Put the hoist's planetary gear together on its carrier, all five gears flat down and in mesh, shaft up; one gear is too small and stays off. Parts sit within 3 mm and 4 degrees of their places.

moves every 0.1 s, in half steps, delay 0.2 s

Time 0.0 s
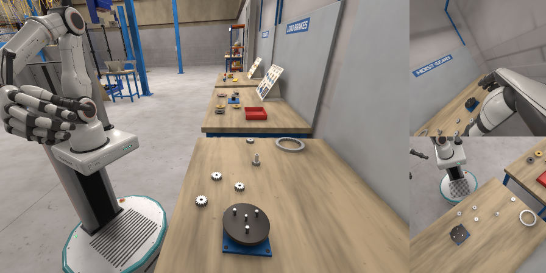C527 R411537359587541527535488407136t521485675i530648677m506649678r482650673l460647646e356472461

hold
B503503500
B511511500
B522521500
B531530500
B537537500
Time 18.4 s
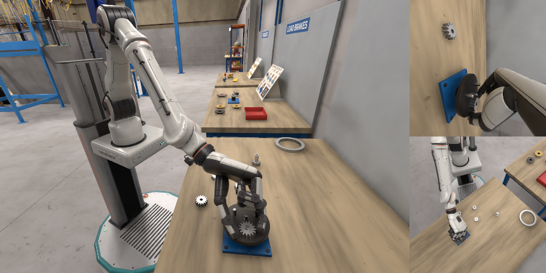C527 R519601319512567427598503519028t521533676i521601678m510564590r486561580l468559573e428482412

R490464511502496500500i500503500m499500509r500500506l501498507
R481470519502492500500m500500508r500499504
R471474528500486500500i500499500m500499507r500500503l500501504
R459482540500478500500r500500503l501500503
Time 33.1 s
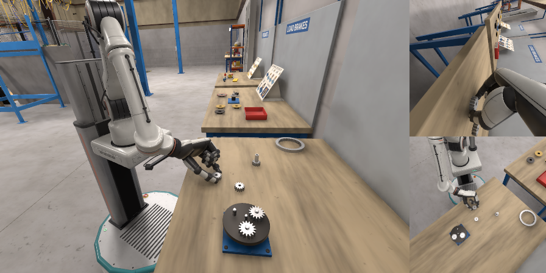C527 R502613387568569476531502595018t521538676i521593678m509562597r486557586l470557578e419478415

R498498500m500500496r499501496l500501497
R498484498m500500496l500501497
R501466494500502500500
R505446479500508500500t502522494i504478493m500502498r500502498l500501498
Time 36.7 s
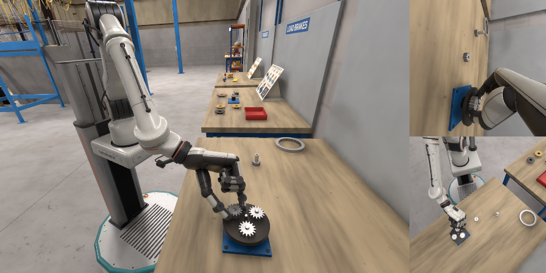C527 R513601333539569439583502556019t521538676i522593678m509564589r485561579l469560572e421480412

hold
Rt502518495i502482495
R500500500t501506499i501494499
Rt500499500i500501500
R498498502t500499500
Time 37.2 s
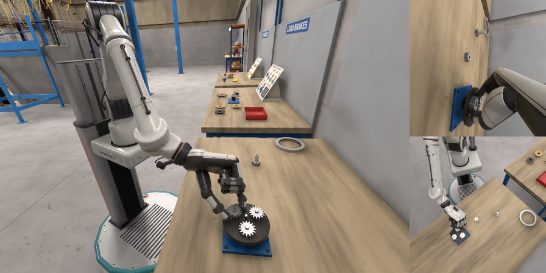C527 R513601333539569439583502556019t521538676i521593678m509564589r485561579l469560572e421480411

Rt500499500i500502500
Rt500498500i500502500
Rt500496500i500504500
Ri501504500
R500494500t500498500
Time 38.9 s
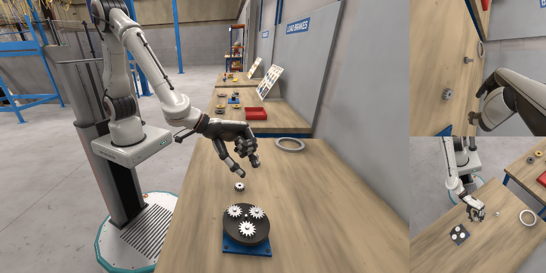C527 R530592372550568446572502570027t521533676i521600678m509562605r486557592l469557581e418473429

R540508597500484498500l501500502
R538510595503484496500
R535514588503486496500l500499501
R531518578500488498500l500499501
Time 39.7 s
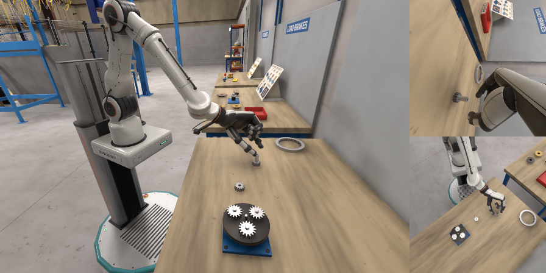C527 R545598407560567456558501581027t521533676i521600678m509562605r486557594l470555585e426475434

R498506498500498498500
R498500498
hold
hold
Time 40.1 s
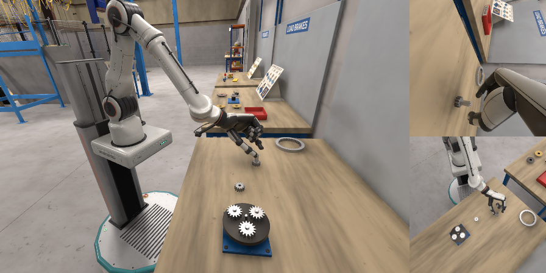C527 R546600408561567457557501582027t521533676i521600678m509562605r486557594l470555585e428476433

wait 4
R496498497
hold
hold
hold
R498510500t500504500i500496500
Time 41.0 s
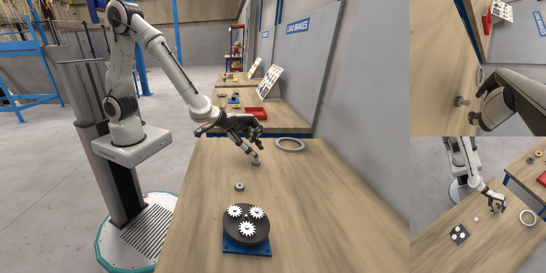C527 R546600408561567457557500582027t521533676i521600678m509562605r486557594l470555585e428476433

R498520500t500505500i500495500
R498526500i500495500
R498526500t500504500i500495500
R496520499t500503500i500495500
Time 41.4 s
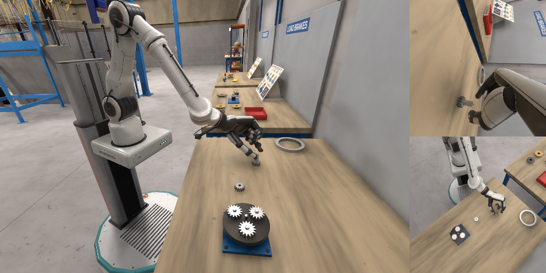C527 R546604408561567457557501582020t521537676i522596678m509562605r486557594l470555585e431477432

R496510499t500504500i500495500
R498502500t500504500i500495500
Rt500504500i500495500
Rt499504500i500494500
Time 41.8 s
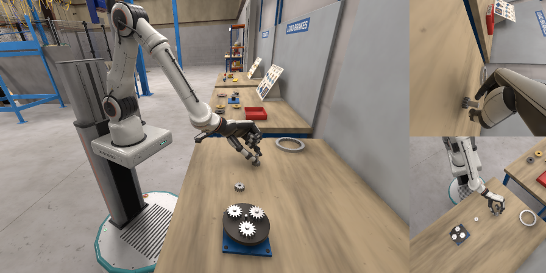C527 R546607408561567457557500582013t522542677i522590678m509562605r486557594l470555585e433478431

Rt499504500i500494500
Rt500504500i501494500
Rt500504500i501494500
Rt500499500i500494500
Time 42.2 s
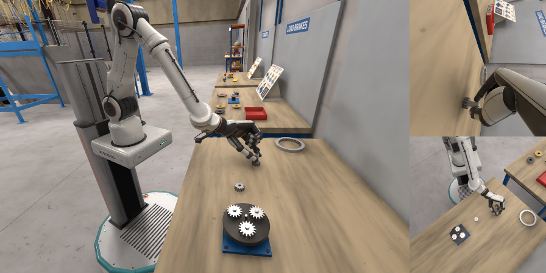C527 R546607408561567457557500582005t521546677i522583679m509562605r486557594l470555585e433478431

Rt500502499i500497499
Rt501506498i501494497m500500498r500500498l501500498
Rt501511497i501492497m500500495r500500496l501501496
Rt501511497i501491497r500500496
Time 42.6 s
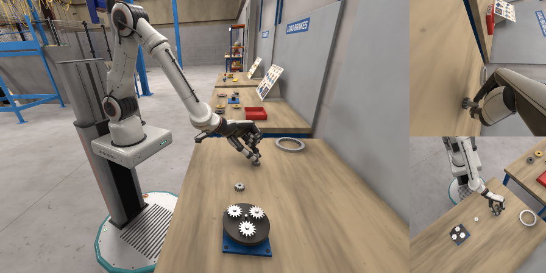C527 R546607408561567457557500582003t521547676i523580678m509562605r486557594l470555584e433478431

Rm500500495r500500496l501501496
Rm500500496r500500496l501501497
Rm500500496r500500496l501501497
Rm500500496r500501496l500501497
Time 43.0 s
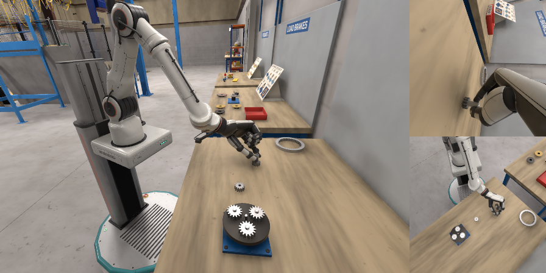C527 R546607408561567457557500582002t521548676i523580678m509563598r486557588l470557579e433478431

Rm500500496r500501496l500500497
R496496499m500500496r499501496l500501497
R496482497m500500496r499501496l500501497
R495466493m500501496
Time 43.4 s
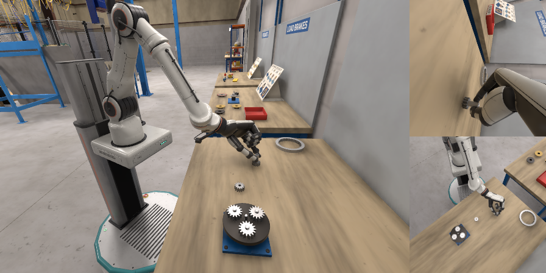C527 R545607408561567457557500582002t521548676i523580678m509563594r486558583l470558575e433478431

R491454476m500501497r500502498l500501498
R484448459500502500500
R477448436
R472454421m500500499r499502499
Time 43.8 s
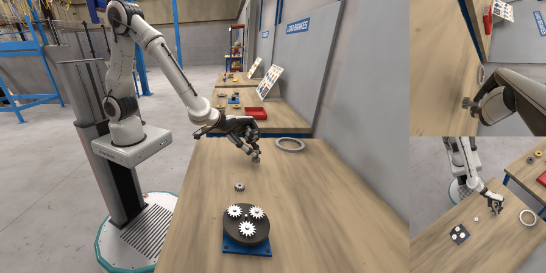C527 R544598403561567457558500582003t521548676i523580678m509564590r486560580l469559572e426475432

R471462411500502500500
R470468408
R470474408500504500500
R470478408
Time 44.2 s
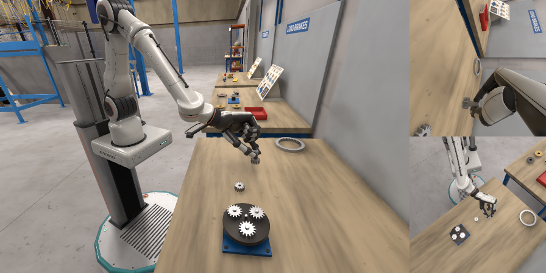C527 R538590385561566457558500582003t521548676i523580678m509564589r485561579l469560572e421474429

R468480406
R468482406500504502500
R470486406
R470490408
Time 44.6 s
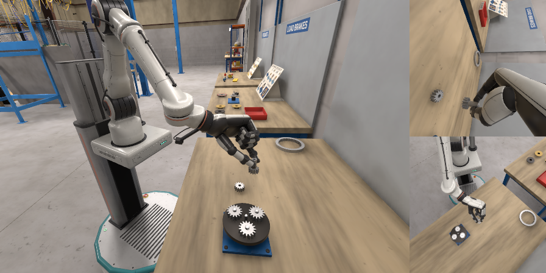C527 R531586364560567456559500580003t521548676i523580678m509564589r485561579l469560572e420475423

R468492408
R468494408498504500500
R471498413
R472502421500504502500
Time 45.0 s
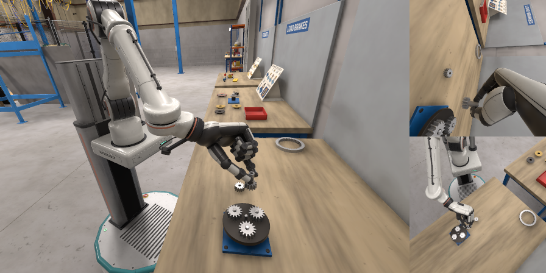C527 R524584344559567455560500580003t521548676i523580678m509564589r485561579l469560572e420479413

R479506438
R485510455
R491512478498502500500
R495510493
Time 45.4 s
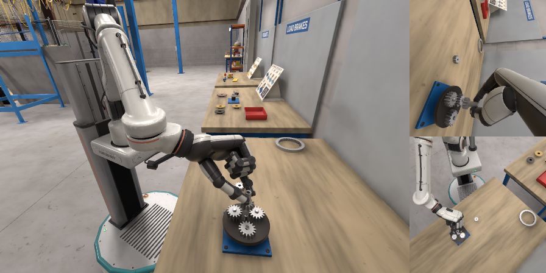C527 R520586329558568455561500579003t521548676i523580678m509564589r485561579l469560572e421483405

hold
hold
hold
hold
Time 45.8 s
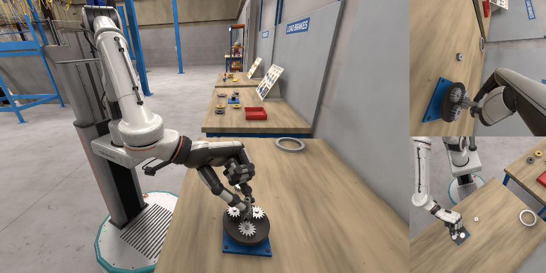C527 R519588328558567454562500579003t521548676i523580678m509564589r485561579l469560572e421484404

hold
hold
hold
R499498504
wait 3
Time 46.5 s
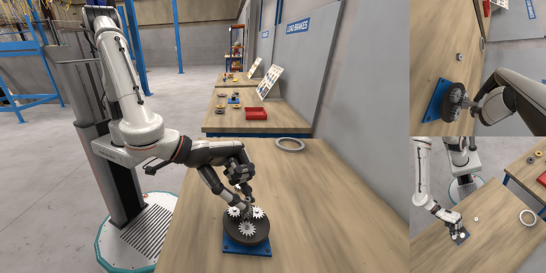C527 R519588329558567454562500579003t521548676i523580678m509564589r485561579l469560572e421484404

R498500502
R498502502500500498500
R498506502503500496500
R498508502
R500508502
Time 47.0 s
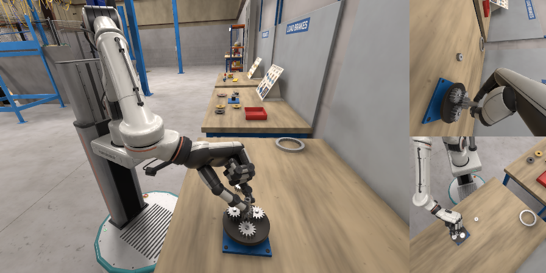C527 R519589329559567455562499579003t521548676i523580678m509564589r485561579l469560572e421484404

R500508502
R498508502
R498508502
R498508502
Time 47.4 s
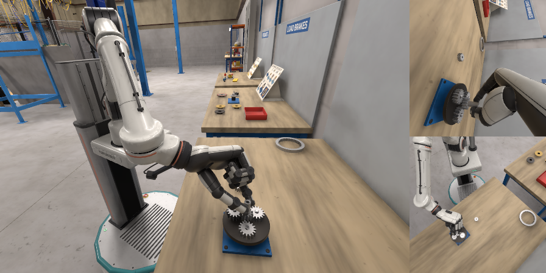C527 R519591329559567455562498579003t521548676i523580678m509564589r485561579l469560572e422485402

R498510502
R498510502
R500510502
R500508502
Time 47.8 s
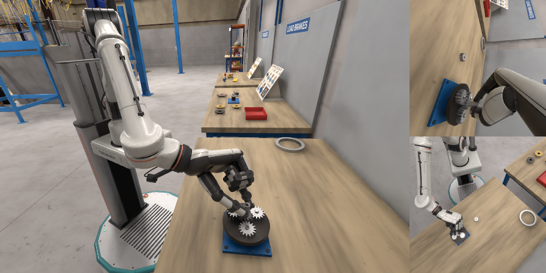C527 R519594329559567455562498579003t521548676i523580678m509564589r485561579l469560572e423486401

hold
R498500502
hold
hold
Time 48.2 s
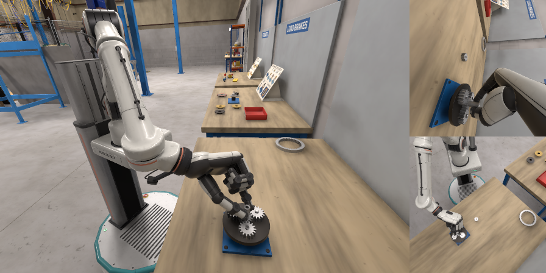C527 R519595329559567455562498579003t521548676i523580678m509564589r485561579l469560572e423486401

Ri501492497
Rt502502500i500503501m500498505r500499501
Rt501482504i500527505m499497531r500492515l502495505
Rt499458504i502546504m497520570r499501558l505490534
Rt500446499i503547500m495565577r494555589l501514570
Rt501460496i507538495m497577551r494592572l491569572
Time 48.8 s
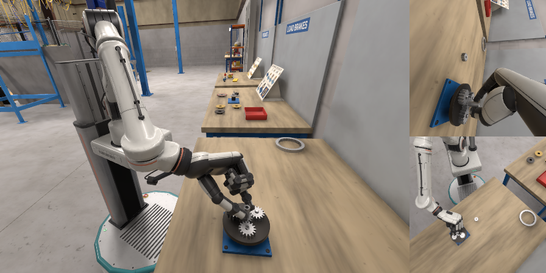C527 R519595329559567455562498579019t521538679i522597682m509559611r486554590l470555576e423486401

Rt501476495i505522496m500553517r498583529l487588539
Ri504515496m501522501l493562504
Rm501516500r502513498l498527492
Rm500512500l499514494
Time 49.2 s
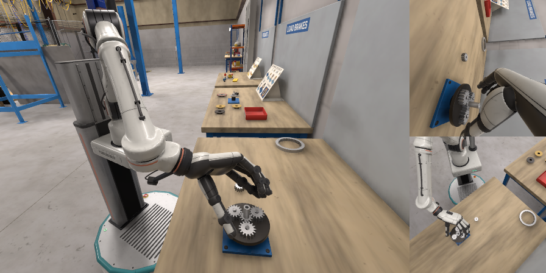C527 R520595329559567455562498579132t522487676i529644678m506636678r481642674l462627654e423486401

Ri500503499l499508496
R500496502l499505498
R499480504
R503464509
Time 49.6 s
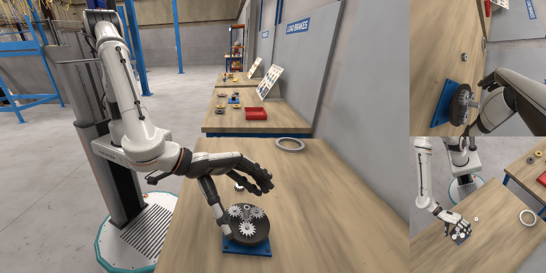C527 R519595329559567455562498579136t521485675i530647678m506649678r482650673l461644648e423486401

R516454527503502505500
R533456550507504507500
R548460572511504510500l500499501
R554474585512506512500
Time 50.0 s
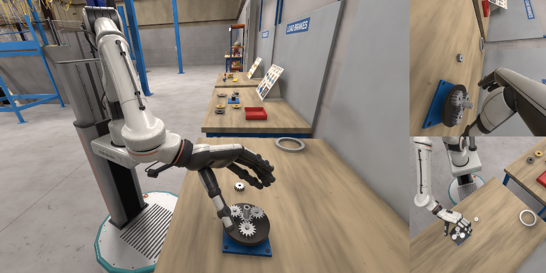C527 R522588332557569456563498578136t521484675i530648677m506649678r482650673l460647646e422482407

R561482592514506512500l501500500
R561488592514506512500l500501500
R559492590514504512500
R561496592514504512500
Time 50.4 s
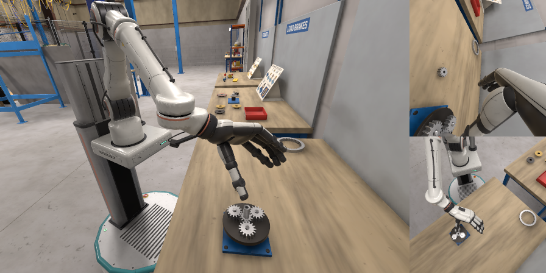C527 R534583351548578460567497574136t521484675i530648677m506649678r482650673l460646646e425479416

R557500590515506510500
R559500590515506510500
R559504590517504511500
R559506590517504511500
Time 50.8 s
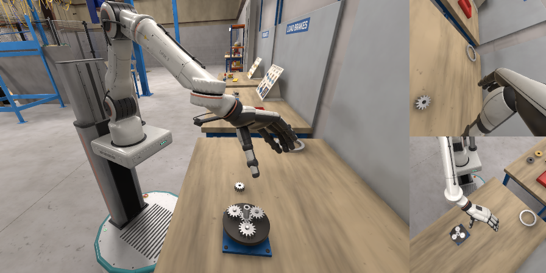C527 R547584370538586466571497570136t521484675i530648677m506649678r482650673l460647646e431479422

R559508590515506510500
R557508588515506510500
R557510588515504510500
R559514588515504510500
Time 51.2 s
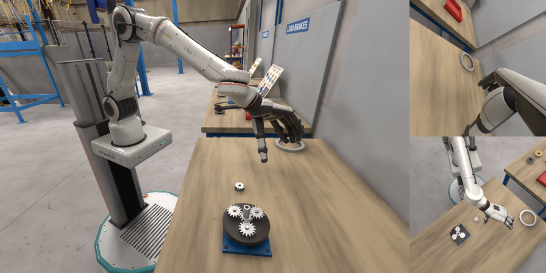C527 R560586390527593474575497567136t521484675i530648677m506649678r482650673l460647646e439483425

R559516588515506510500
R558516586515506510500
R556518585515504510500
R558520586515506510500
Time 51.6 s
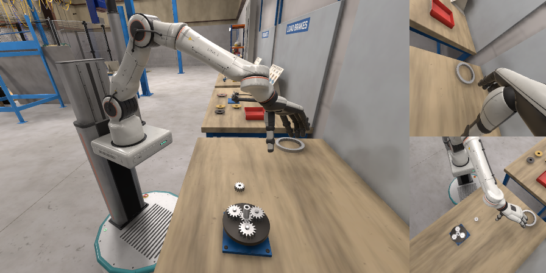C527 R573590410517597483578498563136t521484675i530648677m506649678r482650673l460647646e451490429

R558524584515506508500
R554528581515506508500
R549532574513504508500
R544534568511504506500
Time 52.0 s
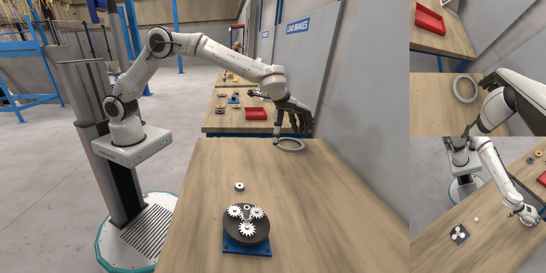C527 R586595429507600493581499559136t521484675i530648677m506649678r482650673l460647646e463501433

R533536550510504503500
R522534530506502501500
R510524514
R502514502502500498500
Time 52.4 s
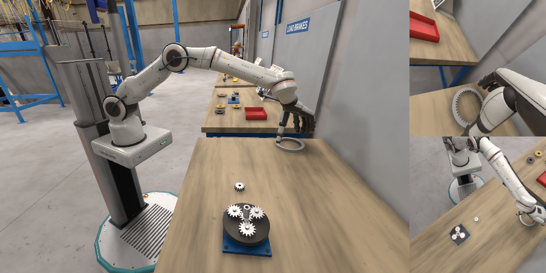C527 R595604443500600500583500556136t521484675i530648677m506649678r482650673l460647646e472512436

R496504497
R497500495
hold
hold
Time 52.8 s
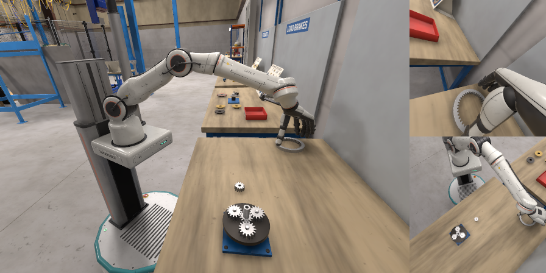C527 R596607444500600501583500556136t521484675i530648677m506649678r482650673l460647646e473514436

hold
hold
hold
R496496497
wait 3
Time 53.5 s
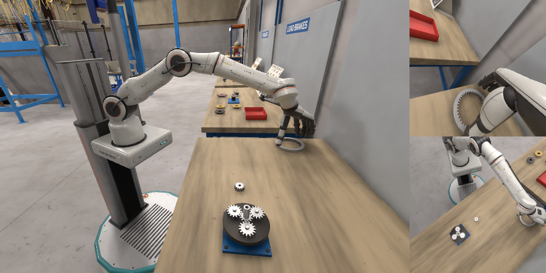C527 R596607444500600501583499556136t521484675i530648677m506649678r482650673l460647646e473513436

R496512497t500504501i500495501m500495500r500495500l501497502
R497526495
R496530497500502500500t500506501i500496500m500495500
R498524500t500507500i500503498m500495500r500496500l500497502
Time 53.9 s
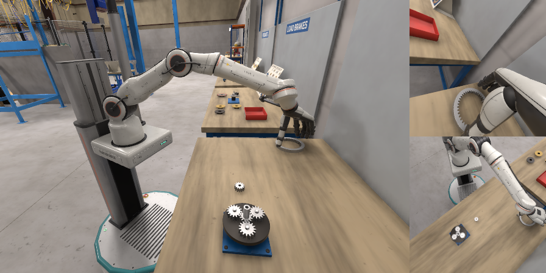C527 R596610443500600501583499556133t522488676i530639680m506645678r482645673l460645647e473515435

R496518499i500508498m500495500l500497502
R494510497t500501500m500495500r500496500
R496504497m500495500r500496500l500497502
Rt499510502i500499500m500498500
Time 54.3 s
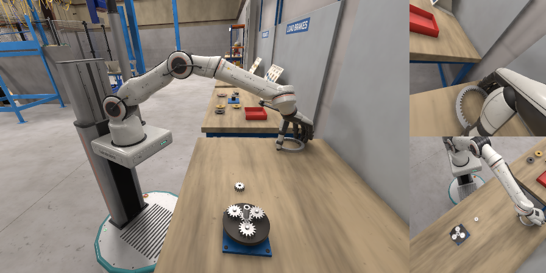C527 R596613443501600501583499555130t522491676i530644678m506641678r482641673l461640649e474515435

R496502499t500522503i500493502m500496501
Rt500533503i500489503m500493501
Rt500534502i500489503m500491501
Rt500532502m500490501
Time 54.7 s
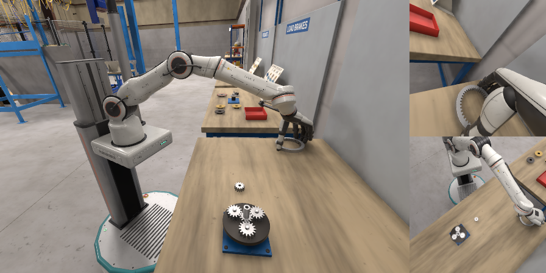C527 R596613443501600501583499555127t522494677i530642679m506641678r482638673l460639650e474515435

hold
Rt500530502
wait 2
R496488497
R493470493
R482448475500502498500
R470434455500506498500
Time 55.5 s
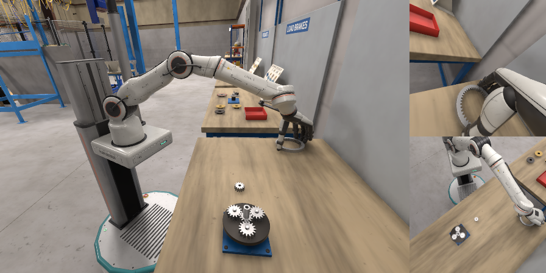C527 R595612443500600501583500555126t521495677i530643679m506641678r482638673l460639650e473515435

R457432437500508500500
R449442425500510500500
R445452421500510500500
R444460417500510502500t502529502i499487503m500489500
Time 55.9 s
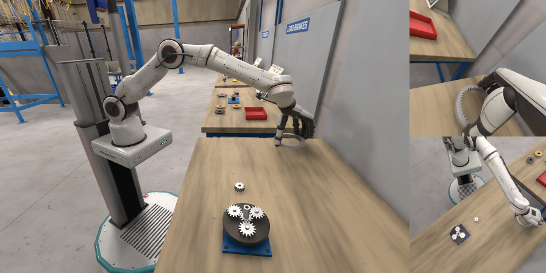C527 R587600430502600501586498550126t521495677i530643679m506642678r482638673l460639650e464502431

R444462415500512502500
R444466417500510502500
R441468412500510502500
R441470412500512502500
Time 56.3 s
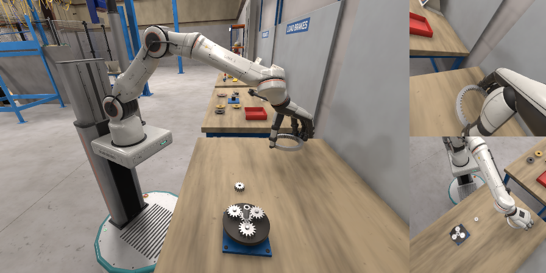C527 R575593412502600501590498543125t522495677i530643679m506641678r482638673l460639650e455494426

R442474414500512502500
R443474412498510502500
R443476412498510502500
R441478410500512502500
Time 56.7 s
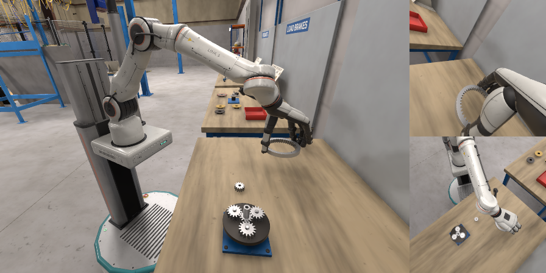C527 R563588393502600501594498535125t522495677i530643679m506641678r482638673l460639650e446489421

R440480414500512502500
R441482412500510502500
R441482412500510502500
R442486414500512502500
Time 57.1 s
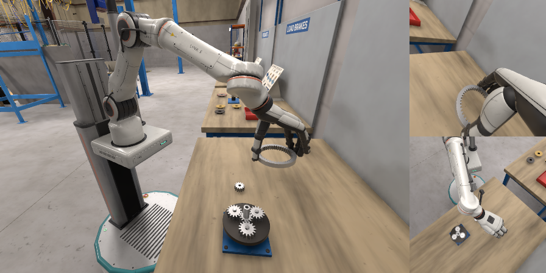C527 R550585374502600501596498527125t522495677i530643679m506641678r482638673l460639650e439486416

R442486414498512502500
R441488412498512502500
R441490412500512502500
R441494412500510502500
